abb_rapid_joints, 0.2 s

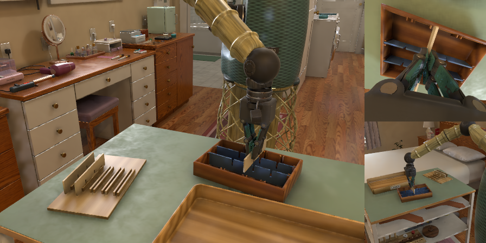R joints 116 21 41 81 -54 -58 66, 877 -113 92, 0 0 -100, -46 -89 0, 3. Torso joints 577. Camera 1672 -229 500, -92 -9 -38, -10 100 -1
MoveAbsJ [115.6,20.9,40.8,80.6,-54.0,-58.5,65.9], vmax, fine, tool0;
g_MoveTo 3.2;
Set_torso [576.8];

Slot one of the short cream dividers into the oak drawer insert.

MoveAbsJ [115.5,20.6,40.7,80.5,-53.9,-58.3,66.5], vmax, fine, tool0;
g_MoveTo 0.0;
